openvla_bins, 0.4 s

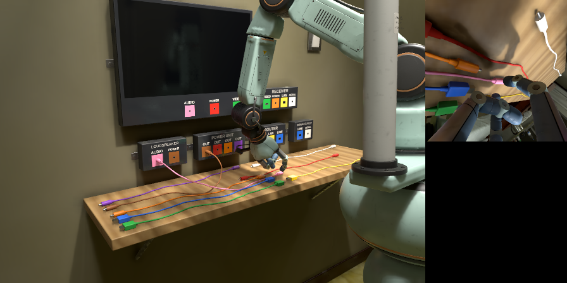R 220 97 1120, 46 71 53, 62 -68 38, 34, tips 0 29 102, 20 11 147, -20 11 147. Base. Camera 1171, -1 -98 -22

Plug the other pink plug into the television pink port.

128 136 130 128 128 128 59 128 128 128 128 128 128 128 128 128 128 128 128
